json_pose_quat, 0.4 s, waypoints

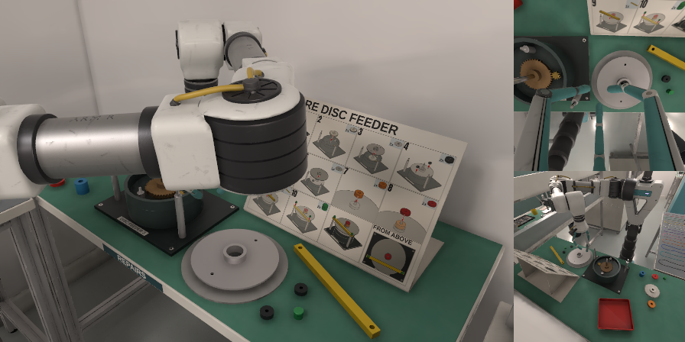R 455 -236 146, 0 0 -100, -50 -87 0, 38, tips 0 -27 199, 21 12 199, -21 12 199. Base. Camera -64 -774 627, 67 54 -51, 62 -78 0
{"arm": {"position": [0.455, -0.236, 0.146], "rotation": [0.002, -0.966, 0.258, -0.001], "gripper": 0.038, "thumb": [0.000, -0.027, 0.199], "index": [0.021, 0.012, 0.199], "middle": [-0.021, 0.012, 0.199]}, "base": [0.000, 0.000, 0.000]}

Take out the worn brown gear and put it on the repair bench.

{"arm": {"position": [0.476, -0.088, 0.198], "rotation": [0.001, -0.964, 0.265, 0.000], "gripper": 0.044, "thumb": [0.000, -0.028, 0.200], "index": [0.024, 0.014, 0.200], "middle": [-0.024, 0.014, 0.200]}}
